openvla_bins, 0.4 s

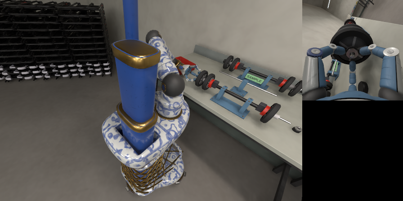R 341 -168 906, 65 58 -49, -9 70 71, 40, tips 0 -28 133, 24 14 132, -24 14 133. Base. Camera 1357, 5 -73 -68

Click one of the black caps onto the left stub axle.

117 116 135 142 120 136 72 128 128 128 128 128 128 128 128 128 128 128 128
